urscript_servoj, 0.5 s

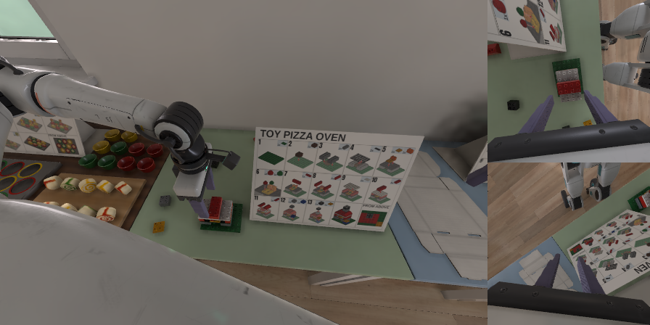R joints 130 60 -106 106 -65 103 -106, 400 -301 318, 0 0 -100, 46 89 0, 44. L joints 100 56 -106 136 -93 80 6, 311 198 109, 0 0 -100, -96 -27 0, 76. Torso joints 308. Base. Head 20 50. Camera 143 26 533, 60 22 -77, 34 -94 0
servoj([2.2750, 1.0393, -1.8480, 1.8498, -1.1425, 1.7966, -1.8524]) # right
rq_move(166) # right
servoj([1.7386, 0.9695, -1.8549, 2.3783, -1.6149, 1.4031, 0.1021]) # left
rq_move(103) # left
set_torso([0.308])
set_base([0.000, 0.000, 0.0000])
set_head([0.3505, 0.8716])

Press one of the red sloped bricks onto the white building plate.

servoj([1.7503, 1.1155, -1.8594, 2.3988, -1.6137, 1.4299, -0.0216]) # left
set_base([0.000, 0.000, -0.0003])
